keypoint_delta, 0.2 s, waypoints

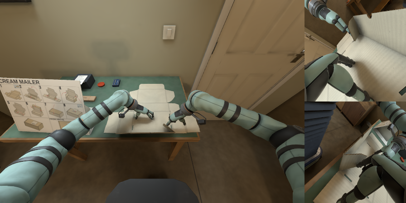R 128 504 279, 14 99 0, -99 14 0, 60, tips 12 -11 103, 12 88 104, 5 37 62. L -51 540 346, 4 100 1, -100 4 0, 81, tips 13 11 103, 18 -89 104, 3 -91 105. Base. Head 0 40. Camera 553, 0 74 67, 100 0 0

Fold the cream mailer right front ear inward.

R484507487503501500494501500t500500500i500504499m500500500 L500513500503497498489501498t500487503i500500500m501516503 B500500500
